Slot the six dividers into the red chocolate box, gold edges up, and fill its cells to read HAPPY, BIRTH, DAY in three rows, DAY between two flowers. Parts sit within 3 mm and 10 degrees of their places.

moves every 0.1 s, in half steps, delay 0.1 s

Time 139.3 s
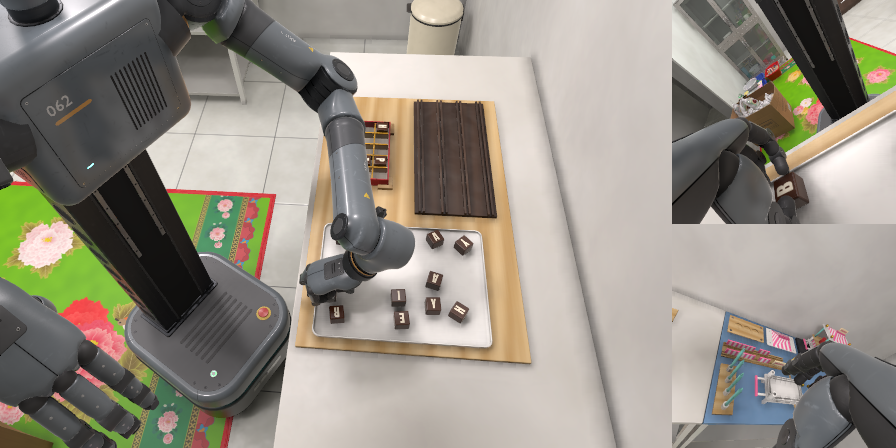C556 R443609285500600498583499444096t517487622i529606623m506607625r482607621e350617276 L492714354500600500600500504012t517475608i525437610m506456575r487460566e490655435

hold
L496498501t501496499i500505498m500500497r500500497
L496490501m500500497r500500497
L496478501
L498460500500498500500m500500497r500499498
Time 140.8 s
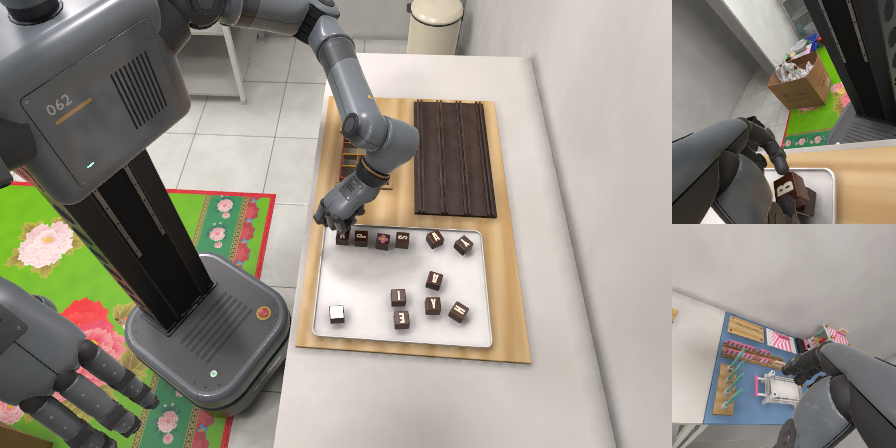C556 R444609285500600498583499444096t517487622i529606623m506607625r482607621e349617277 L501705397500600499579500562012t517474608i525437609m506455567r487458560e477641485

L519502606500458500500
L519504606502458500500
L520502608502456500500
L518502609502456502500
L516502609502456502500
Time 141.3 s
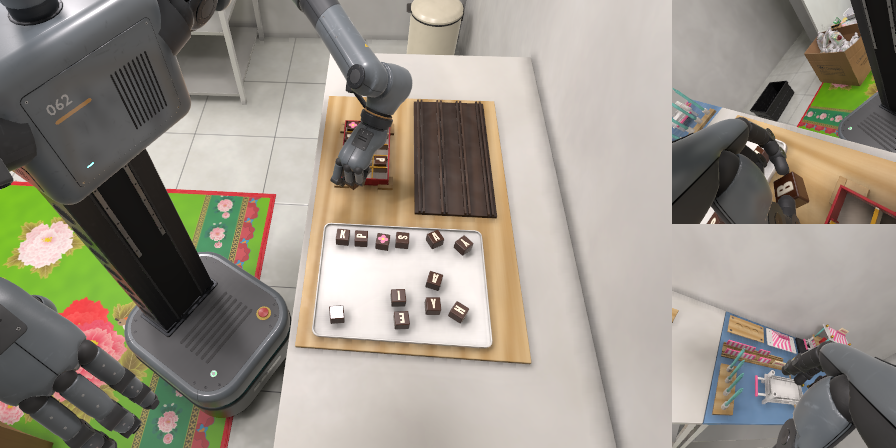C556 R444609285500600498583499444096t517487622i529606623m506607625r482607621e349617277 L507705423500600499551500586012t517474608i525437609m506455567r487458560e460625504

L518502609500456500500
L518502609500456500500
L518500609502456500500
L516502601502458500500
L514504591502460500500e478510503
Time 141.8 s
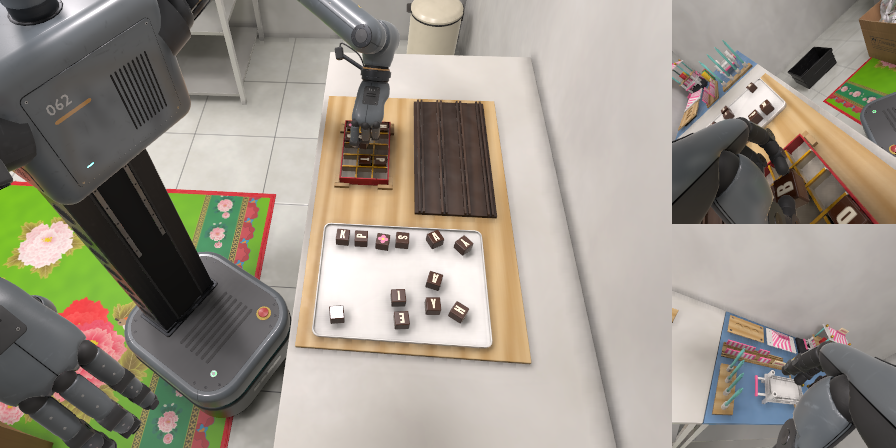C556 R443609285500600498583499444096t517487622i529606623m506607625r482607621e349617277 L513705453500600500511500599012t517474608i525437609m506455567r487458560e439623511

L510508572500470500500e498510498
L504514544500482500500
L500514518502492500500
L497510503
L495504497
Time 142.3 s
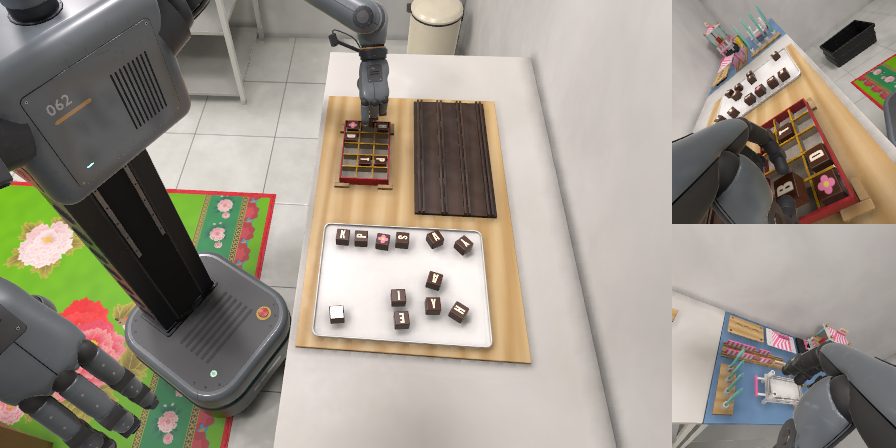C556 R444609285500600498583499444096t517487622i529606623m506607625r482607621e350617277 L516708467500600500491500600012t517474608i525437609m506455567r487458560e435623511

L495502497
hold
hold
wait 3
L493498497
hold
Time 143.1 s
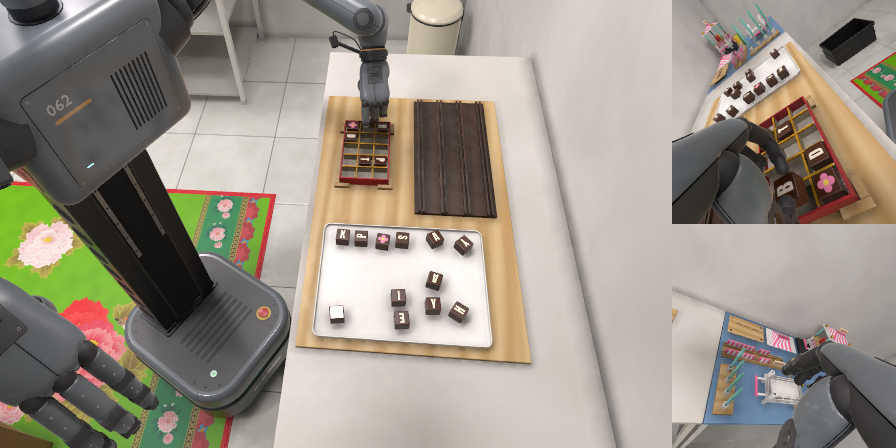C556 R444609285500600498583499444096t517487622i529606623m506607625r482607621e350617277 L516708466500600500492500600012t517474608i525437609m506455567r487458560e435623511

L494500499
hold
hold
L496506499
L496512499502500500500
L496524499
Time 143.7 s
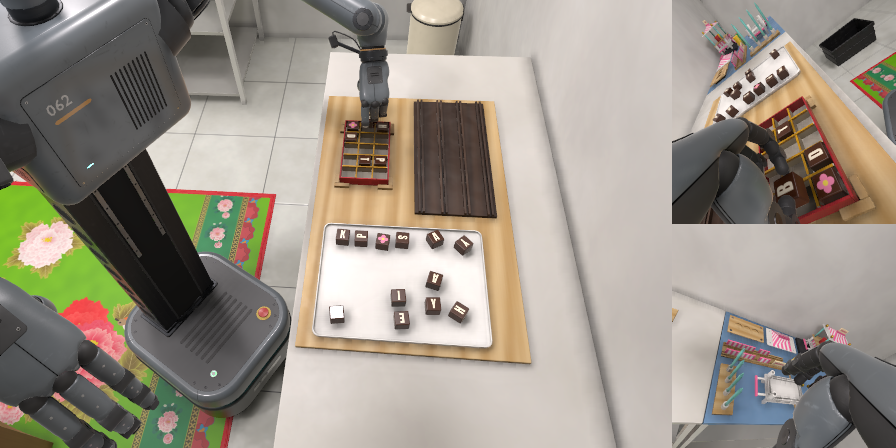C556 R443609285500600498583499444096t517487622i529606623m506607625r482607621e350617277 L516709466500600501492499600012t517474608i525437609m506455567r487458560e436623511

L496532501502500502500
L496528501
L496516499
L494508499
hold
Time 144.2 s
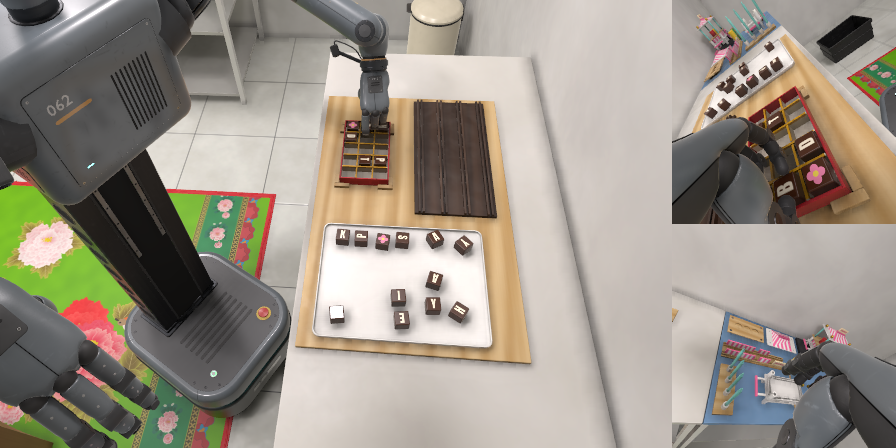C556 R444609285500600498583499444096t517487622i529606623m506607625r482607621e350617277 L516715466499600502492498600012t517474608i525437609m506455567r487458560e437625510

hold
hold
Lt500497498i500503499
Lt500499500i500501500
Lt500501500i500499500
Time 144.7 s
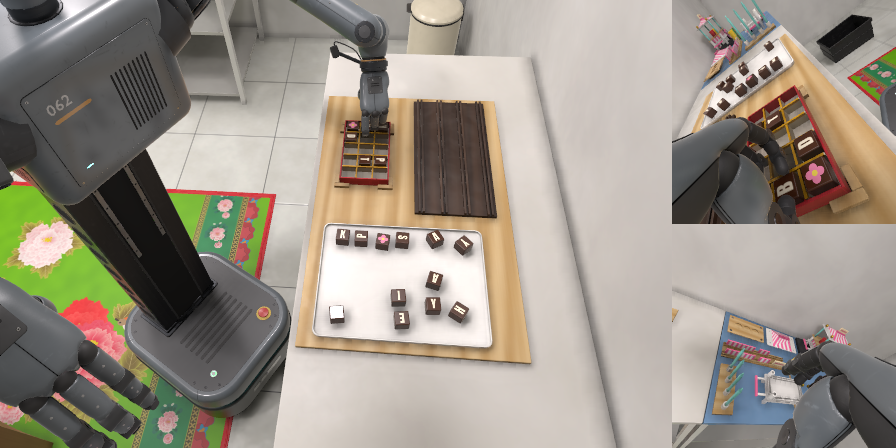C556 R444609285500600498583499444096t517487622i529606623m506607625r482607621e350617277 L516715466499600502492498600012t517474608i525436610m506455567r487458560e437625510

L496498499t500502500
L496494499t500503500i500497500
L495486497t500506500i501492500m500501503r500501503
L497474488t500504499m500501505r500501505
L501468475500502500500m500500505r500501505
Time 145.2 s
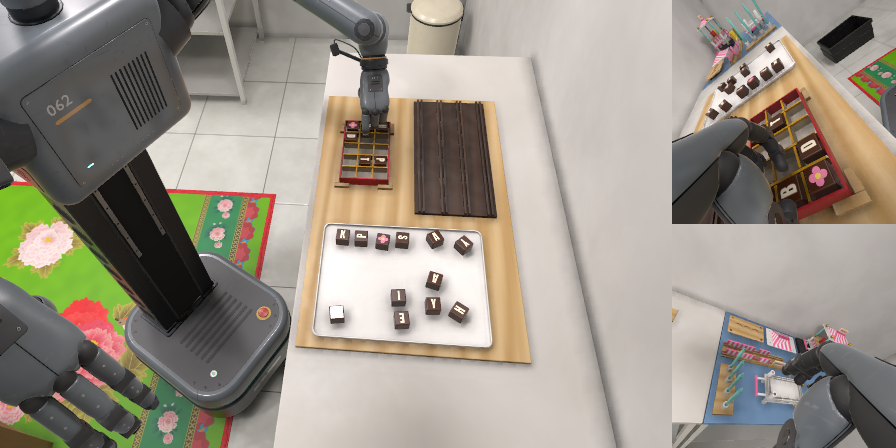C556 R444609285500600498583499444096t517487622i529606623m506607625r482607621e350617277 L517712465499600502492498600020t517480608i526429610m506456570r487459563e437624511

L507474447500504500500i500498499m500500504e551502491
L517486420500506498500m500500503r500501502e572508484
L524494403500508498500
L526498394500508500500r500500501
L525500390500506500500
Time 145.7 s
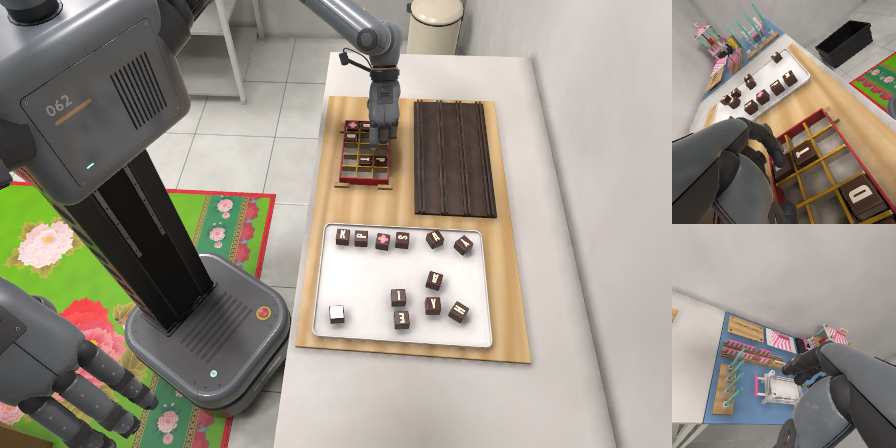C556 R444609285500600498583499444096t517487622i529606623m506607625r482607621e350617276 L522708444499600502498498600021t517480607i526428609m506456574r487460566e451624508

L525500392500506498500
L526498394500508498500
L525498392498508498500
L525500390498508498500
L527500390500506498500
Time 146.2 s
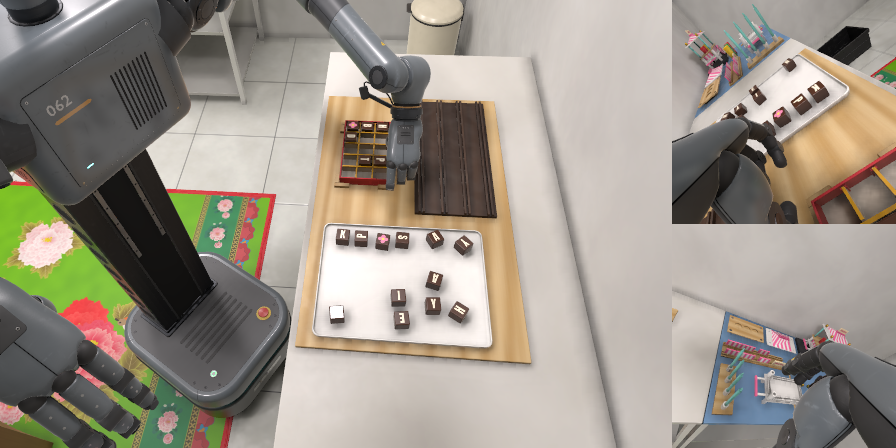C556 R443609285500600498583499444096t517487622i529606623m506607625r482607621e350617277 L530708414499600501506499600021t517480607i526428609m506456574r487460567e470633496

L527498390500506498500
L527498390498508498500
L525498390498508498500
L525498390498508498500
L527498390498508498500
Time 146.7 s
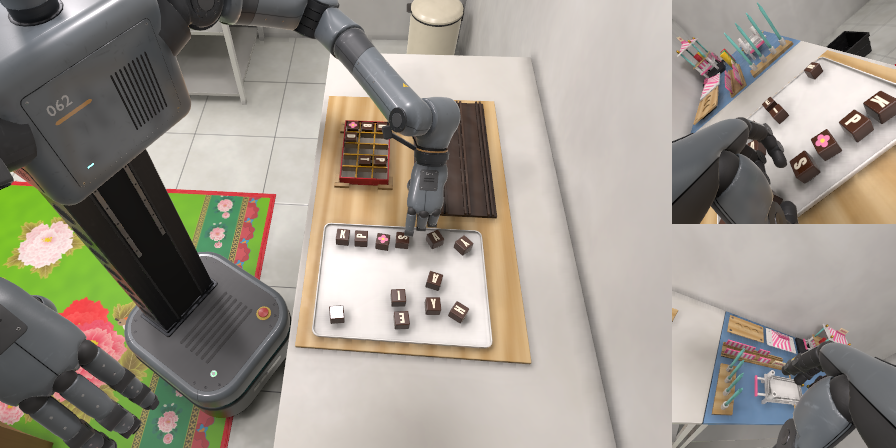C556 R444609285500600498583499444096t517487622i529606623m506607625r482607621e350617276 L539708385499600501513500599021t517480607i526428609m506456574r487460567e484645474

L525498390500508498500
L523500399500506498500
L520502414500506498500
L510508444
L502512473
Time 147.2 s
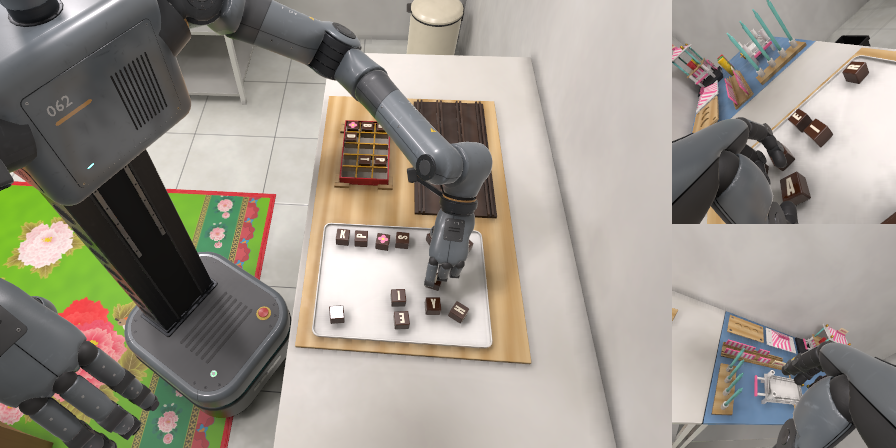C556 R444609284500600498583499444096t517487622i529606623m506607625r482607621e349617277 L545710359499600501519499598021t517480607i526428609m506456574r487460567e493649450

L498510492
L498504498
hold
L496502501
L496500501500500500500
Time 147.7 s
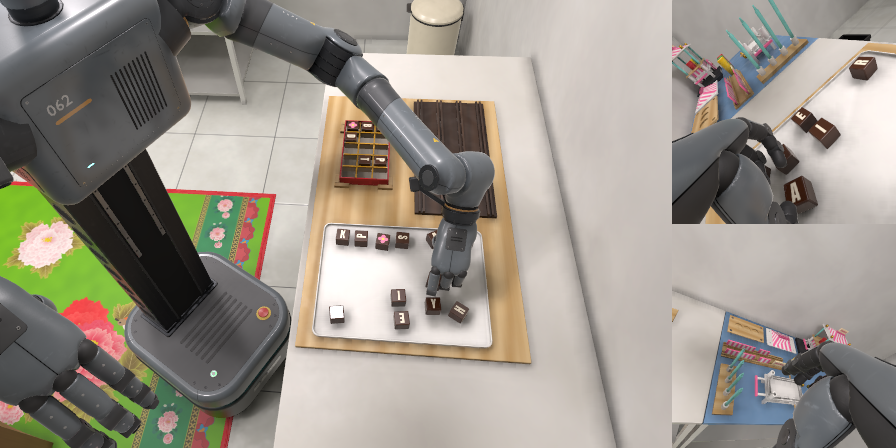C556 R444609285500600498583499444096t517487622i529606623m506607625r482607621e350617277 L545711359500600500519500598021t517480607i526428609m506456574r487460567e493650449

hold
L496500501
L494504501
L492508502
L492514500500502500500
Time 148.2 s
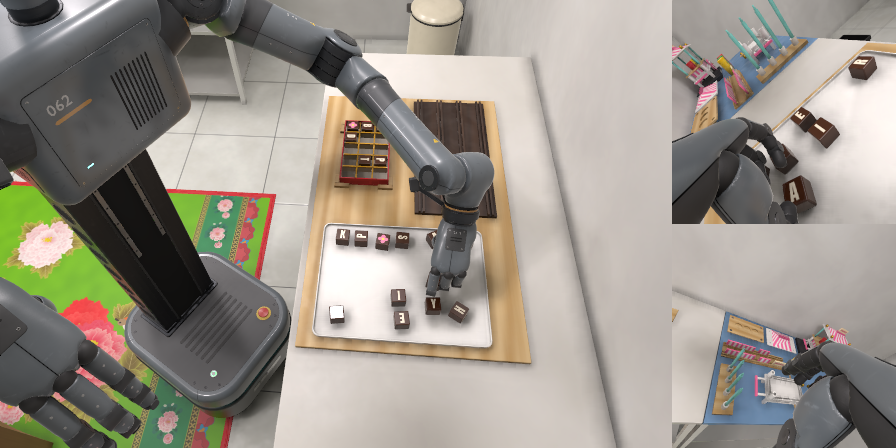C556 R444609285500600498583499444096t517487622i529606623m506607625r482607621e350617276 L545712359500600500519500598021t517480607i526428609m506456574r487460567e493650449

L492518500
L494516501
L494510501
hold
hold
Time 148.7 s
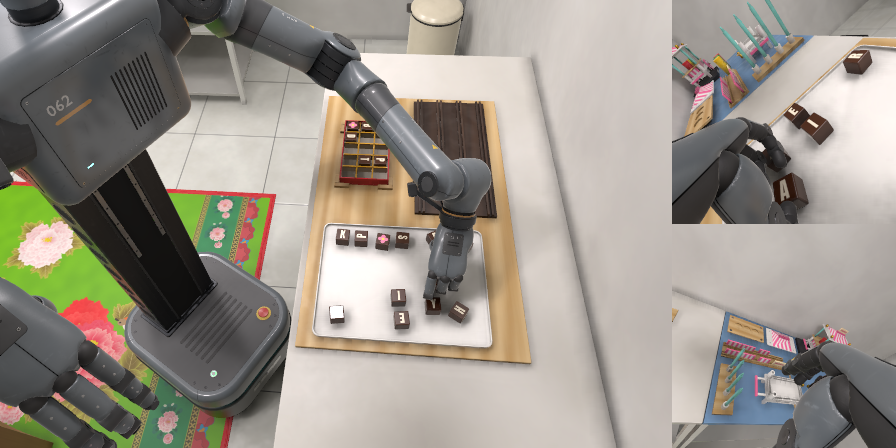C556 R443609285500600498583499444096t517487622i529606623m506607625r482607621e350617276 L544715359499600500520500598021t517480607i526428609m506456574r487460567e492651448

hold
hold
hold
L498500502
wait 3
Lt500495500i499505500
hold
Li499505500
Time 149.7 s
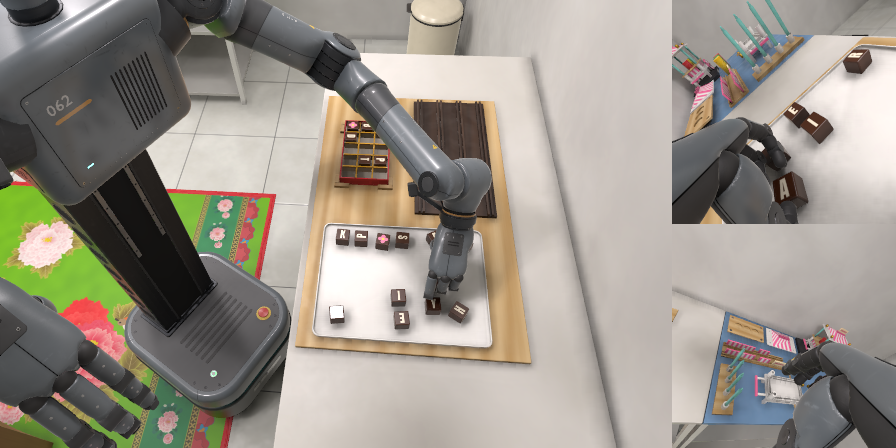C556 R443609285500600498583499444096t517487622i529606623m506607625r482607621e350617277 L545715359499600500520500598018t517478607i526430609m506456574r487460567e492651448

Li499505500
Lt500499500i499505500
Lt500498500i499505500
Lt500497500i499505500
Lt501499499i500501499
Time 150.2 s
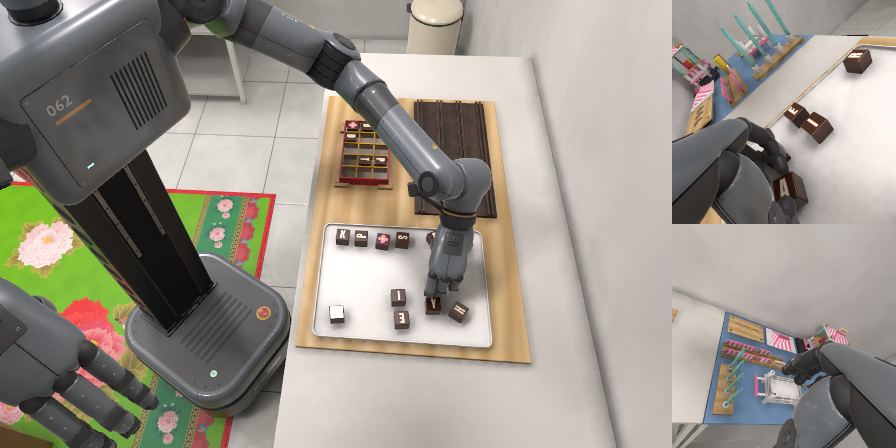C556 R443609285500600498583499444096t517487622i529606623m506607625r482607621e350617277 L545715359499600500520500598012t517475608i525437609m506456574r487460567e492651448

Lt501498498i500502498m500500497r500500497
hold
L496496501t500496499i500505499m500500497r500500497
L496488501m500500497r500500497
L497474503
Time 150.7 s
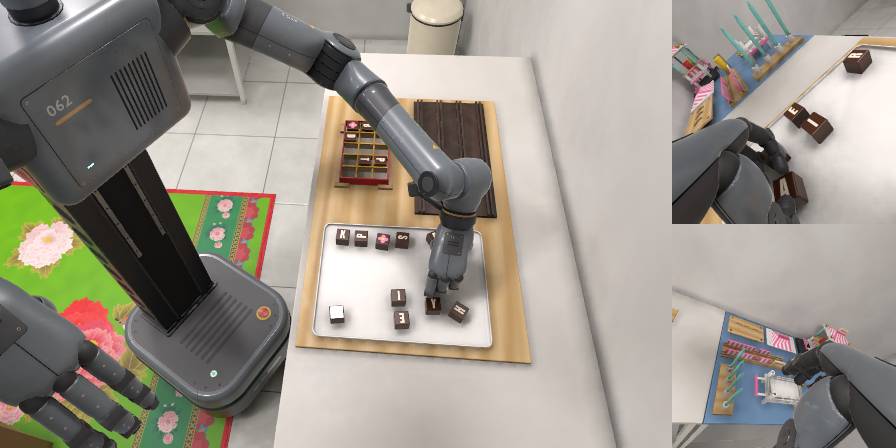C556 R444609285500600498583499444096t517487622i529606623m506607625r482607621e350617277 L545714359499600500520500598011t517474608i525436609m506456571r487460563e492651448

L497458503m500500497r500499497
L494456518500490500500
L488466539500478500500
L484482567500464500500
L479492589500452498500e464488598
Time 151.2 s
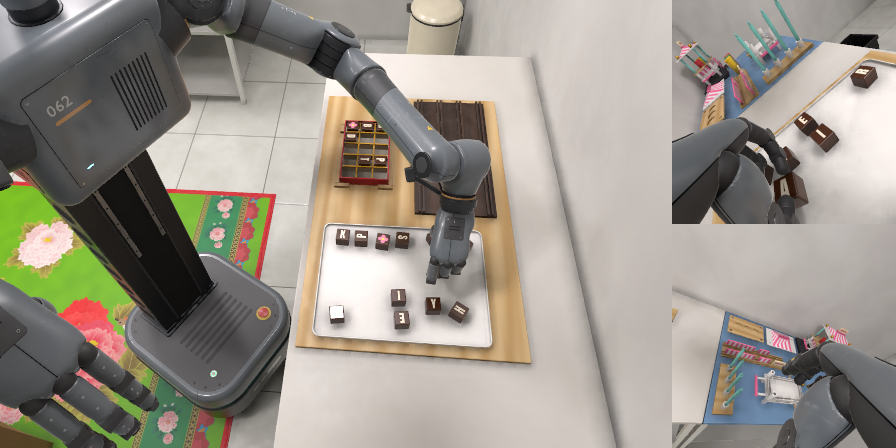C556 R444609284500600498583499444096t517487622i529606623m506607625r482607621e350617277 L544705365499600499509501600011t517474608i525436610m506456568r487459560e489649461

L475498602502446498500e453482605
L474500606502444500500e444484596
L472502605500444500500
L473502602500444500500
L474502604502442500500
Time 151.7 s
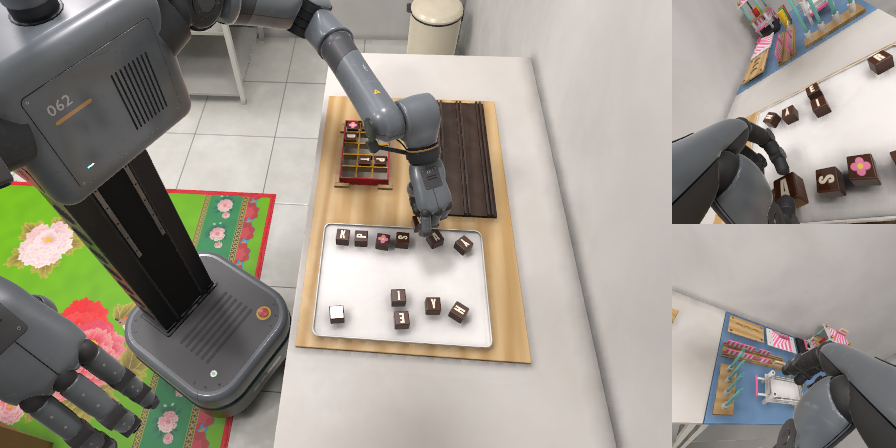C556 R444609285500600498583499444096t517487622i529606623m506607625r482607621e350617276 L538704393500600499459501591011t517474608i525436610m506456568r487459560e471644489

L474504604502442500500
L472504605500442500500
L472504605502444500500
L472506606502444502500
L474506604502442502500
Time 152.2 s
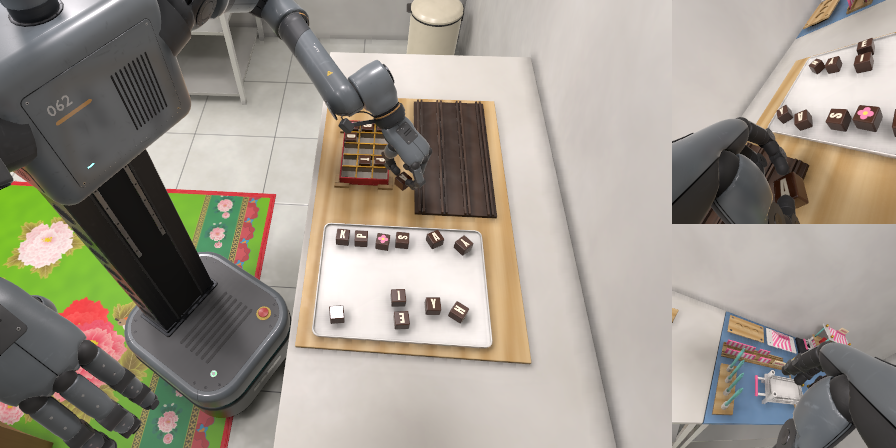C556 R443609285500600498583499444096t517487622i529606623m506607625r482607621e350617276 L532704421501600499418501557011t517474608i525436610m506456568r487459560e445645501

L474506606502442502500
L472506606502442500500
L473508600502444500500
L476510593500448502500
L480512574500460502500
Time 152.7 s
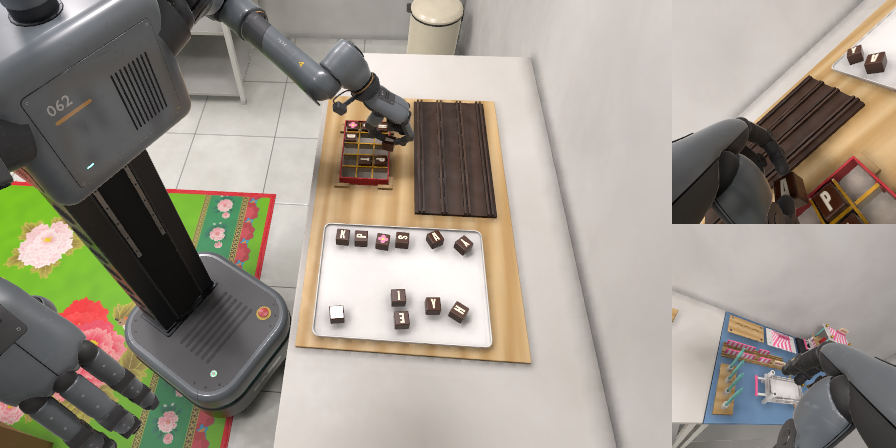C556 R443609285500600498583499444096t517487622i529606623m506607625r482607621e350617276 L527704449501600500400501508011t517474608i525436610m506456568r487459560e422648501

L485518544502476500500
L490520521502488500500
L493516506
hold
hold
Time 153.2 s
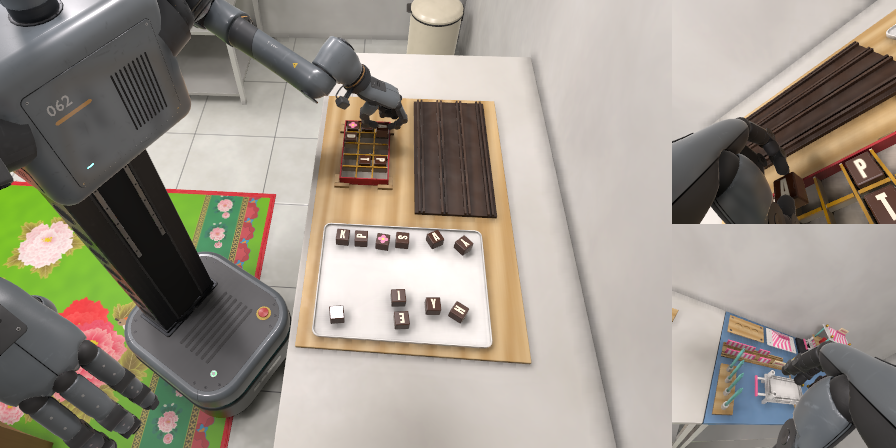C556 R444609285500600498583499444096t517487622i529606623m506607625r482607621e350617276 L525707458500600500400500491011t517474608i525436610m506456568r487459560e417650499

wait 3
L495504497
L493504497
L493504497
hold
hold
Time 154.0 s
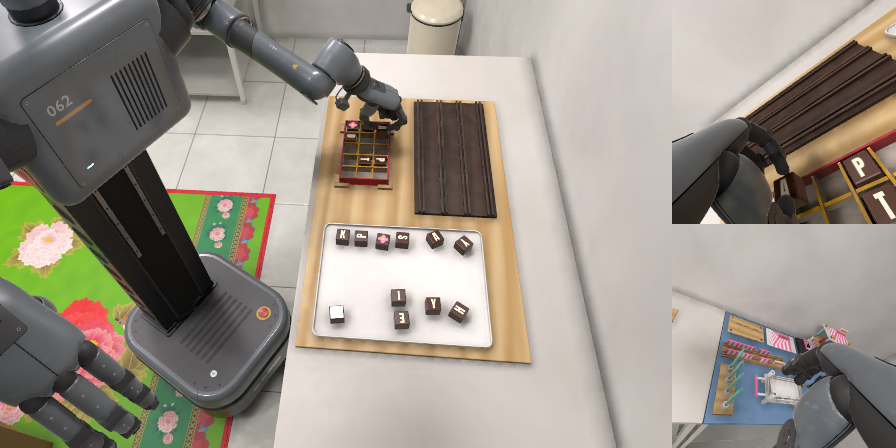C556 R443609285500600498583499444096t517487622i529606623m506607625r482607621e350617276 L525708458500600500400500491011t517474608i525436610m506456568r487459560e417650499

L495506497
L495514497498500498500
L495526497497500497500
L495534497497500497500
L495530497
